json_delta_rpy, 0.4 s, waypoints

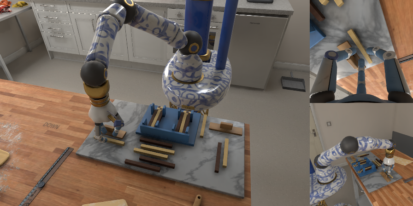R 541 -201 46, 0 0 -100, 47 -88 0, 29, tips 0 -23 146, 19 12 146, -19 11 146. Base. Camera 1013 133 625, -74 -24 -63, -29 96 -3

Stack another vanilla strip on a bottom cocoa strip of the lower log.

{"arm": {"position": {"x": 0.3, "y": 0.4, "z": -16.5}, "rotation": {"roll": 0.0, "pitch": -0.1, "yaw": 0.1}, "grip": 0.17, "thumb": {"thumb_x": 0.0, "thumb_y": 3.0, "thumb_z": 0.0}, "index": {"index_x": -2.5, "index_y": -1.5, "index_z": 0.0}, "middle": {"middle_x": 2.5, "middle_y": -1.5, "middle_z": 0.0}}, "base": {"forward": -0.1, "left": -0.1, "turn_left": 0.0}}
